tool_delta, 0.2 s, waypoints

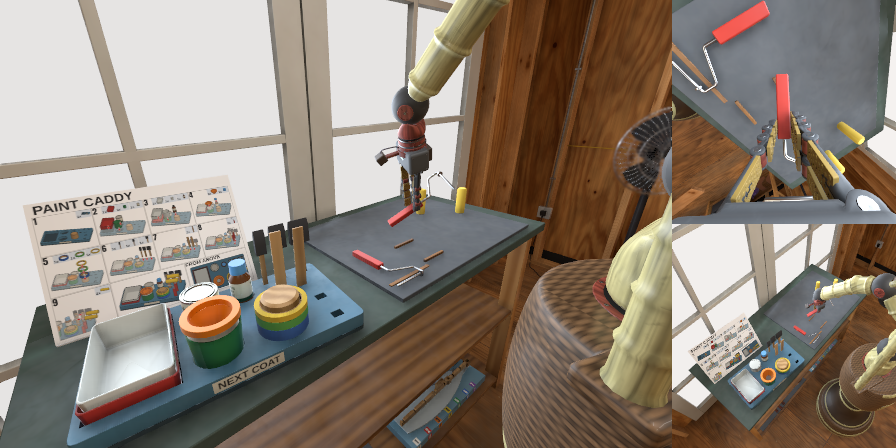R 210 271 813, 16 93 34, -21 -30 93, 21. Base. Camera 1278, -2 38 93, 100 4 0

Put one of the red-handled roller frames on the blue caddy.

R526482487494494480479
